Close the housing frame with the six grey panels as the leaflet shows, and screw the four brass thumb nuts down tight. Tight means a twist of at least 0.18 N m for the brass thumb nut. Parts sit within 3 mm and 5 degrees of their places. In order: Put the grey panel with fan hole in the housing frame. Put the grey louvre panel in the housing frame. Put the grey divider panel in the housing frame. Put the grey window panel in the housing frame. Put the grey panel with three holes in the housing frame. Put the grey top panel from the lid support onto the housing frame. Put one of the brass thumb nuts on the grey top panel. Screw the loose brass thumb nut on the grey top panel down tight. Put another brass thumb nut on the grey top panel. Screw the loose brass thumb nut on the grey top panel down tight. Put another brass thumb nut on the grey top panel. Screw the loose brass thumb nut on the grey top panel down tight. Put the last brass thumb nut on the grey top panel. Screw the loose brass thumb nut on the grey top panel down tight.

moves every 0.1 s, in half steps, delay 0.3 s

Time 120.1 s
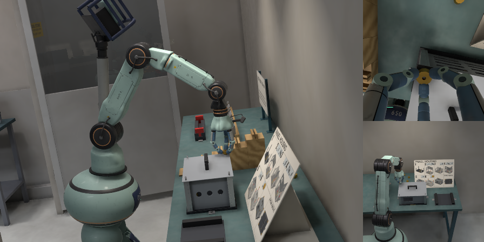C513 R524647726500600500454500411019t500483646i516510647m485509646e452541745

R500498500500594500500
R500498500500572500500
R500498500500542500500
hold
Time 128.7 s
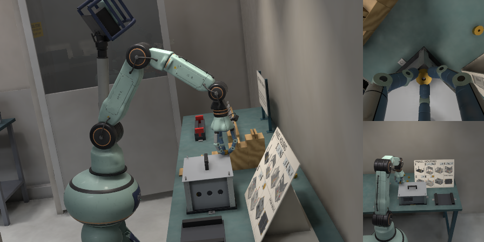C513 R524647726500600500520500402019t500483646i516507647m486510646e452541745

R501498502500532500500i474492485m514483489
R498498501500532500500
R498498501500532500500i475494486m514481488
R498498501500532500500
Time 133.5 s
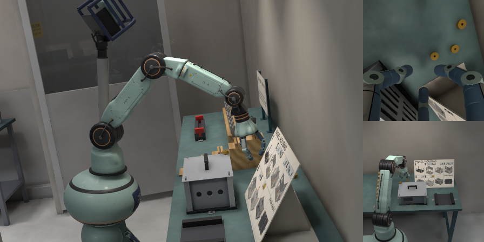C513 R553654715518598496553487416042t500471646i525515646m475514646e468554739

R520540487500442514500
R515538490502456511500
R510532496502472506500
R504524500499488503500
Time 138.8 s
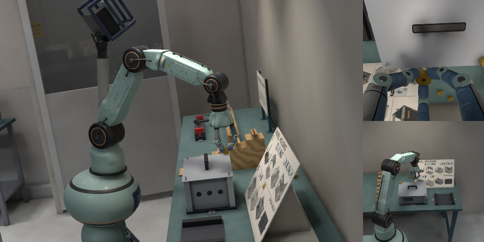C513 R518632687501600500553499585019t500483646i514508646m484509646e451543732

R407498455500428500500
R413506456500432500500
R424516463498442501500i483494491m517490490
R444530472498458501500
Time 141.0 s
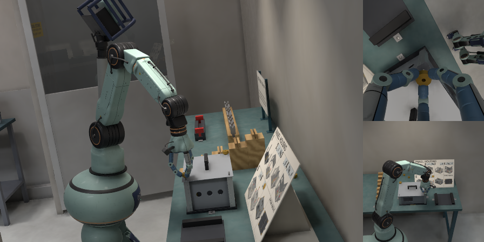C513 R481645668501600500460500591019t500483646i514509646m483509646e437537727

R501504502
hold
hold
R501504502500526500500
R501504502500556500500
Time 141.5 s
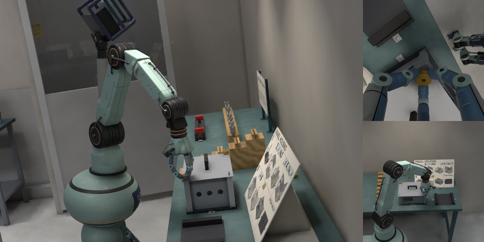C513 R481646668501600500460500591019t500483646i514508646m484509646e437537727

R501502502502582499500
R501502502503600501500
R501504502501610502500
R501504502501612502500
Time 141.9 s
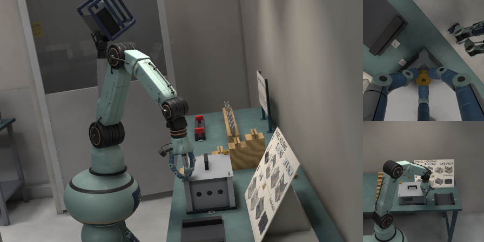C513 R481646668501600500486500599019t500483646i515508646m484509646e437537727

R502502499500612500500
R502502499500610500500
R502502499502610499500
R502502499502610499500
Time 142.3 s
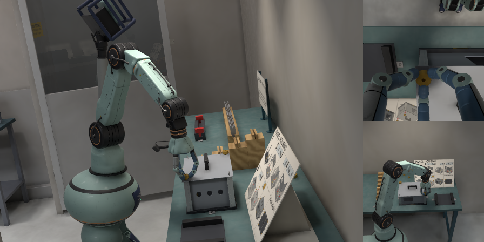C513 R481647668501600500564499577019t500483646i515508646m484509646e437537727

R502502499501612502500
R502502499501610502500
R501502497500612500500i481495491
R501502497500610500500
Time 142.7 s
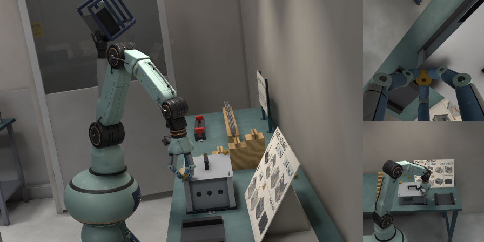C513 R481647669501600500600499505019t500483646i515508646m484510646e437537727

R501502497502612499500
R501502497502612499500
R498502497501610502500
R498502497501612502500
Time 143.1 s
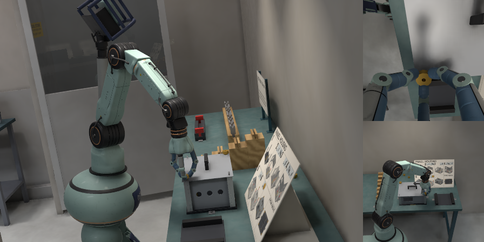C513 R481647669501600500571500429019t500483646i515508646m484510646e437537727

R499502498500612500500
R498502497500610500500
R498502497501610502500t500511495m516490491
R497502499503612501500
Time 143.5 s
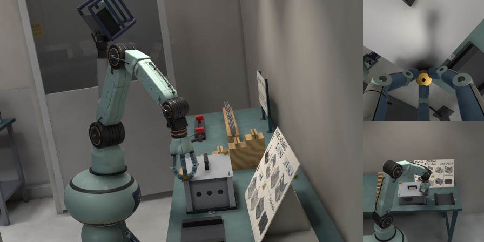C513 R481647669501600500484500401019t500483646i515508646m484509646e437537727

R497502499500612500500
R497502499500610500500
R497502499501612502500
R497502499503612501500
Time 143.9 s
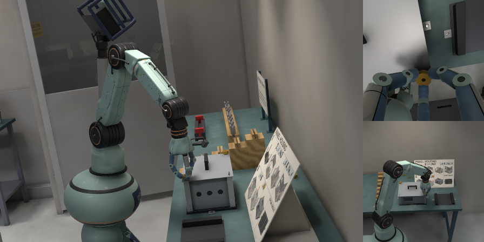C513 R481647668501600500422501437019t500483646i515508646m484509646e437537727

R498502501503610501500
R498502501501606502500
R498502501501590502500
R499502503500568500500
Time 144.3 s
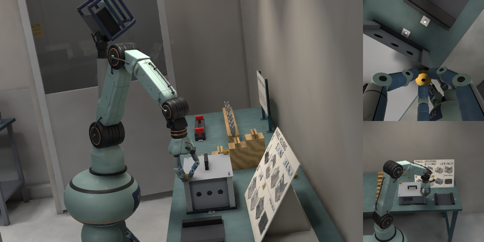C513 R481647668501600500401501516019t500483646i514508646m484509646e437537726

R499502503500538500500
hold
hold
hold
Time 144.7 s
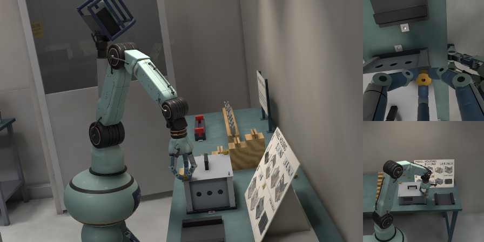C513 R481647668501600500428501569019t500483646i515508646m484509646e437537727

R500500500500500500500
hold
hold
hold
R500500500
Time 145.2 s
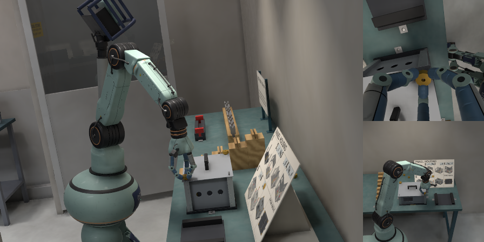C513 R481647668501600500430501572019t500483646i514508646m484509646e437537727

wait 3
Rt500508497i487496494m512493494
Rt500502499i496499498m504498498
Rt500499500i501501500m499501500
Rt500497500i503502500m497502500
Rt500495500i505503500m496502500
Rt500493500i507504500m495503500
Rt500495500i505503500m497502500
Rm499501500
R500500500500498500500
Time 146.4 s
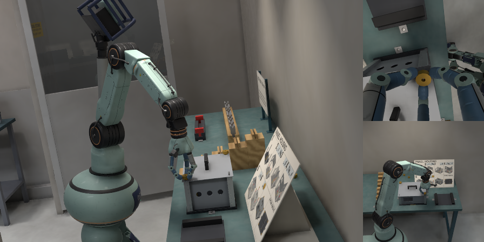C513 R481647668501600500430501571026t500479646i517510646m481511646e437537727

R499500503501486502500
R500500504499472503500
R502500503498460501500
R501500502500446500500
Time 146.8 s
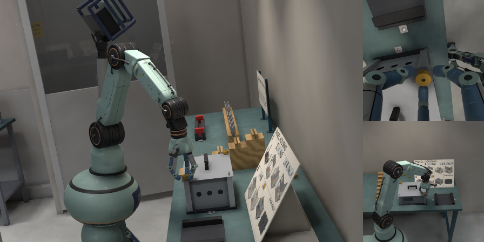C513 R481647668501600500429501571035t500474646i522513646m478513646e437537727

R500500500500420500500
R500500500500400500500
R500500500500394500500
R500500500502392499500
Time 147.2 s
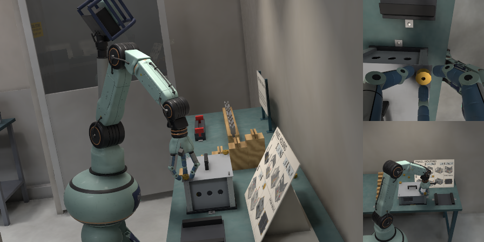C513 R481647669500600500411500546035t500474646i522513646m478513646e437537727

R500500500502390499500
R500500500500390500500
R500500500500390500500
R500500500500392500500
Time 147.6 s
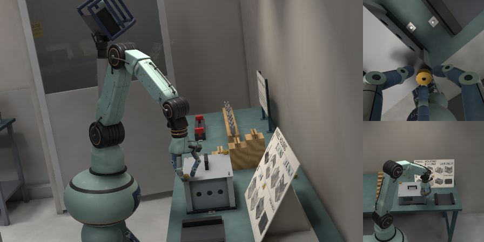C513 R481647669500600500409500459035t500474646i522513646m478513646e437537727

R500500500500392500500
R500500500502390499500
R500500500502388499500
R500502500500390500500
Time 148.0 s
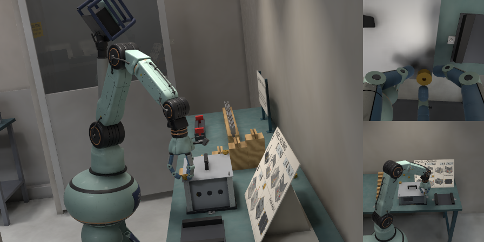C513 R481647669500600500459500409035t500474646i522513646m478513646e437537727

R500500500500392500500
R500500500500392500500
R500500500500392500500
R500500500500390500500
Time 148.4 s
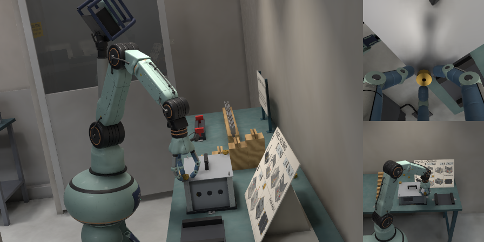C513 R481647669500600500541500409035t500474646i522513646m478513646e437537727

R500500500500390500500
R500500500500392500500
R500500500500390500500
R500500500500390500500
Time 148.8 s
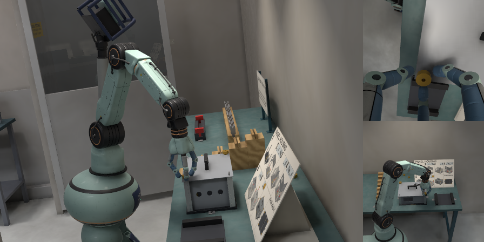C513 R481647669500600500595500470035t500474646i522513646m478513646e437537727

R500500500500390500500
R500500500500390500500
R500500500500392500500
R500500500500390500500
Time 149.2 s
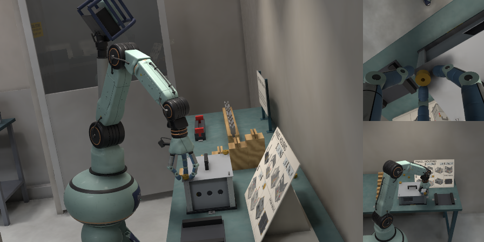C513 R481647669500600500587500550035t500474646i522513646m478513646e437537727

R500500500500390500500
R500500500500396500500
R500500500500416500500
R500500500500440500500
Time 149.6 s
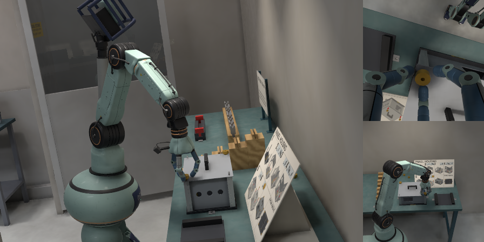C513 R481647669500600500511500599035t500474646i522513646m478513646e437537727

R500500500500468500500
hold
hold
Rt500504500i496498500m504498500
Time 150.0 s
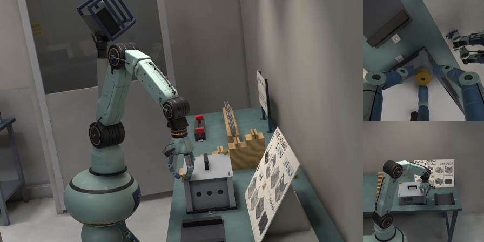C513 R481647669500600500455500589035t500474646i522513646m478513646e437537727

hold
Rt500504500i496498500m504498500
Rt500504500i496498500m504498500
Rt500504500i496498500m504498500
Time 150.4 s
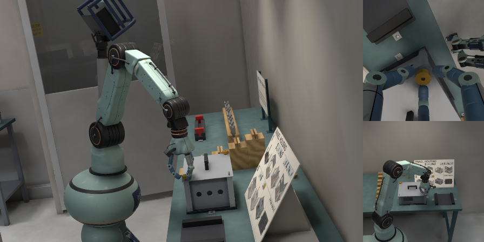C513 R481647669500600500454500589032t500476646i521512647m480512647e437537727

Rt500504500i496497500m504498500
Rt500499500i496497500m504497500
Rt500503498i495497497m505497497
Rt500509496i489494494m510494494
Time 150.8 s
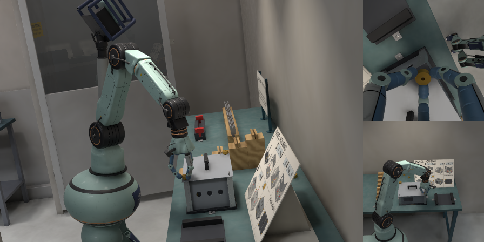C513 R481647669500600500454500589022t500481647i516510647m484510647e437537727

Rt500514493i484491490m516491490
R500500500500506500500t500513494i485491491m515491491
R500500500500530500500
R500498500500560500500
R500498500500586500500
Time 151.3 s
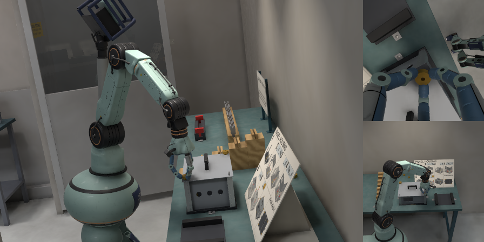C513 R481647669500600500455500589019t500482646i515509646m486509646e437537727

R500500500500602500500
R500498500500608500500
R498498501500610500500
R498500501500610500500
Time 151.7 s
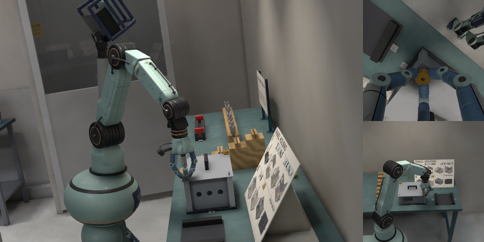C513 R481647669500600500505500600019t500482646i515509646m486509646e437537727

R498498501500608500500
R498498501501610502500
R498498501501610502500m514489492
R498498501500610500500
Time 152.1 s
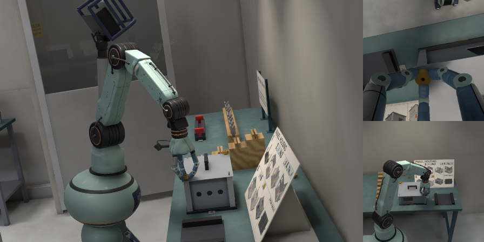C513 R481647669500600500577500564019t500482646i514509646m486509646e437537727

R497498502500610500500
R497498502500608500500
R498498501500608500500
R499498503500610500500
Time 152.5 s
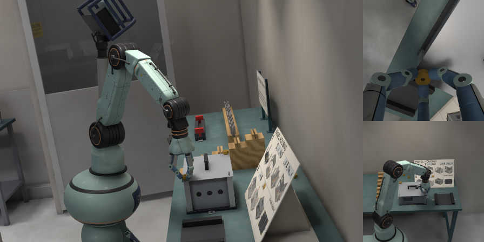C513 R481647668500600500599500485019t500482646i514509646m485509646e438538727

R498498504500610500500i487489492m515489491
R498498504500610500500
R499498503500610500500
R499498503500612500500
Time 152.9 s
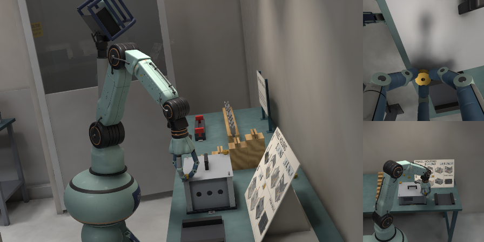C513 R481647668500600500555500417019t500482646i514510646m485509646e437537727

R499498503500610500500
R499498503500608500500
R499498503500608500500
R499498503500610500500
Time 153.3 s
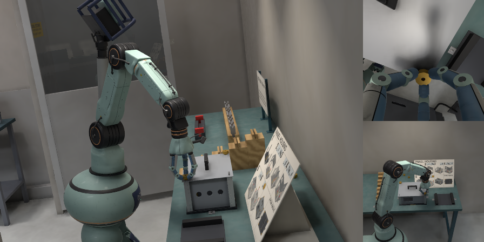C513 R481647668500600500475500403019t500482646i515509646m486509646e437537727

R501498502500610500500
R501498502500610500500t500512495m513488491
R501498502500610500500
R501498502500608500500
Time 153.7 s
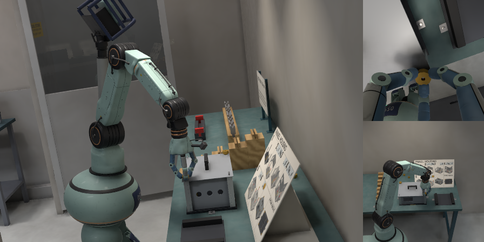C513 R481647668500600500411500453019t500482646i515508646m486509646e437537727

R501498502500606500500
R503498501500590500500
R502498499500568500500
R500498500500536500500
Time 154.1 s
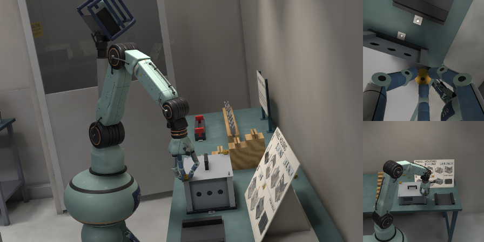C513 R481647669500600500406500534019t500481646i515508646m486509646e437537727

hold
hold
R502498499500500500500
Ri486492492m512490492
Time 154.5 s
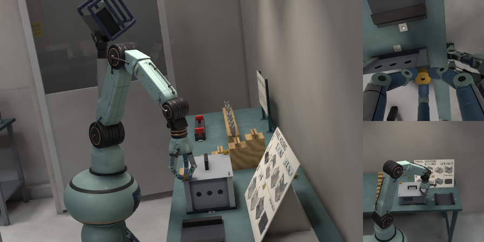C513 R481647669500600500428500569019t500481646i515508646m486508646e437537727

Rt500506498i493496497m506494497
Rt500499500i500499500m499500500
Rt500497500i502501500m498501500
Rt500495500i504501500m497502500
Rt500494500i506503500m494503500
Rt500496500i505503500
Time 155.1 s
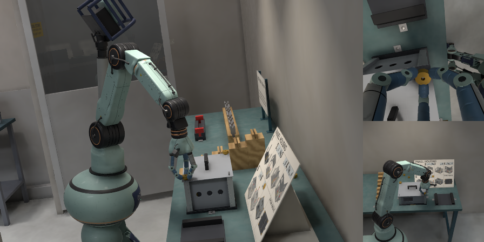C513 R481647669500600500428500569021t500481647i516509647m485509647e437537727

Ri503502500
hold
R500500500498492501500
R500500500498482501500
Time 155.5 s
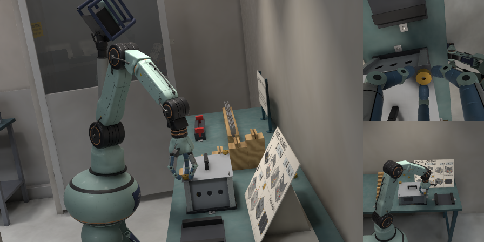C513 R481647669500600500428500569033t500475647i521512647m480512647e437537727

R500500500500454500500
R500500500500420500500
R500500500500398500500
R500500500500394500500
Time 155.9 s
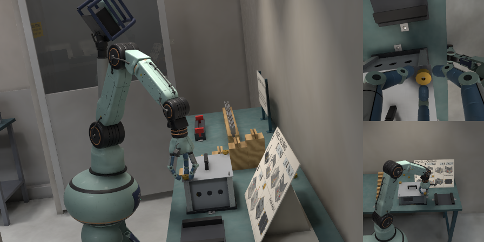C513 R481647669500600500423500564035t500474646i522512647m478513647e437537727

R500500500500390500500
R500500500500390500500
R500500500500390500500
R500500500501392502500
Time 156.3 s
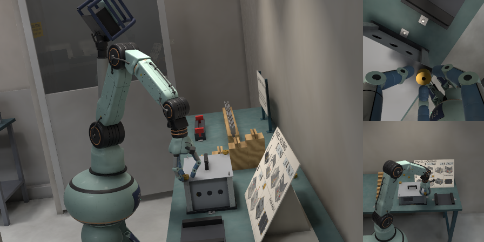C513 R481647669500600500400500499035t500474646i522512647m478513647e437537727

R500500500501392502500
R502500499502392499500
R500500500502390499500
R500500500500390500500
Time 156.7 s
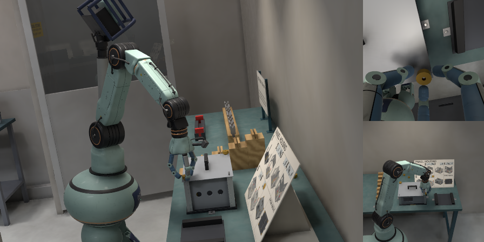C513 R481647669499600499442499419035t500474646i522512647m478513647e437537727

R500500500500390500500
R500500500500390500500
R500500500500390500500
R500500500500390500500
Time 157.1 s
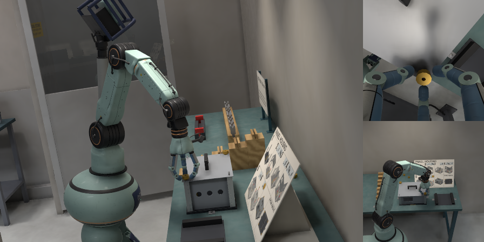C513 R481647669500600500521500402035t500474646i522512647m478513647e437537727

R500500500501390502500
R500500500501390502500
R500500500500392500500
R500500500500392500500
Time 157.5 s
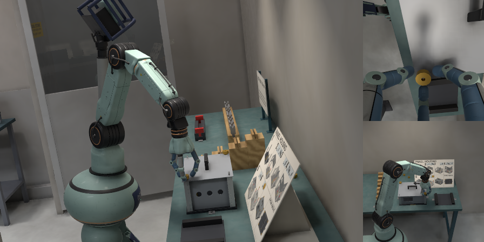C513 R481647669500600500581500442035t500474646i522512647m478513647e437537727

R500500500500392500500
R500500500500390500500
R500500500500390500500
R500500500500390500500
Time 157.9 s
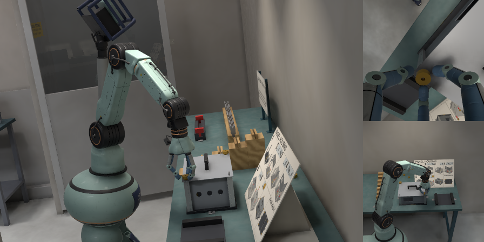C513 R481647669500600500598500521035t500474646i522512647m478513647e437537727

R500500500500392500500
R500500500500392500500
R500500500500390500500
R500500500500392500500
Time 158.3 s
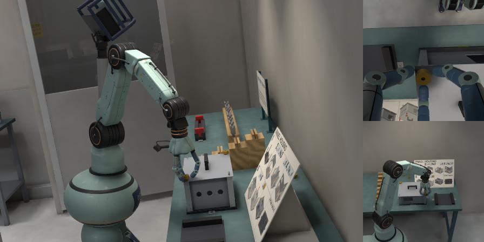C513 R481647669500600500541500591035t500474646i522512647m478513647e437537727

R500500500500422500500
R500500500500466500500
R500500500500492500500
Rt500501500i499500500m501499500
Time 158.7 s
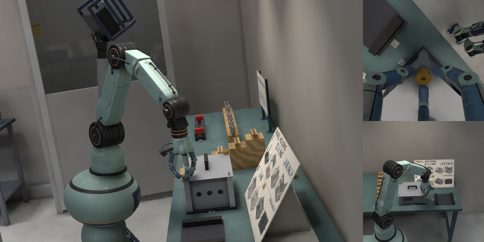C513 R481647669500600500470500595035t500474646i522512647m478513647e437537727

Rt500505500i495498500m504497500
hold
Rt500505500i495497500m505497500
Rt500505500i495497500m505497500
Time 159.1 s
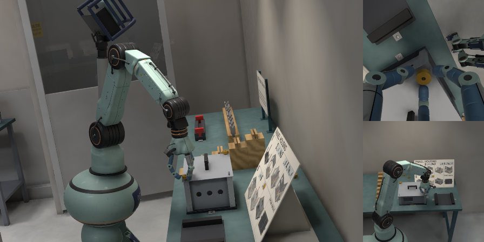C513 R481647668500600500455500589035t500475646i522512647m478513647e437537727

Rt500505500i495497500m505498500
Rt500499500i499500500m503499500
Rt500505497i493496496m507496496
Rt500510495i487492492m513493492
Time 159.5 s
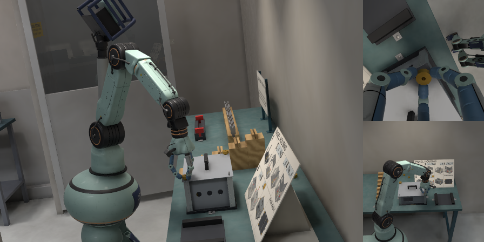C513 R481647668500600500455500589023t500480647i517510647m483509647e437537727

Rt500514494i483490490m517490490
Rm516491491
R500498500500518500500
R500498500500544500500
R500498500500572500500
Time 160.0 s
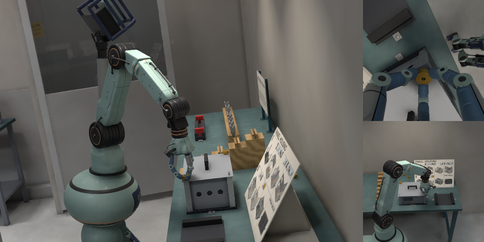C513 R481647669500600500455500589020t500482646i516509646m485508646e437537727

R500498500500596500500
R500498500500606500500
R498498501500610500500
R498498501500610500500
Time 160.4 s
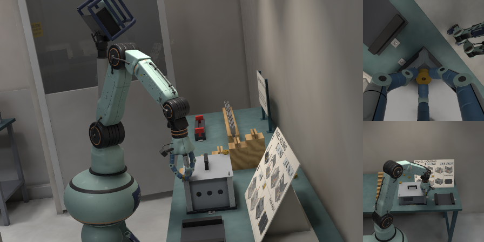C513 R481647668500600500486500599020t500482646i516509646m485508646e437537727

R500498500500608500500
R501498502500610500500
R501498502500610500500
R501498502500610500500
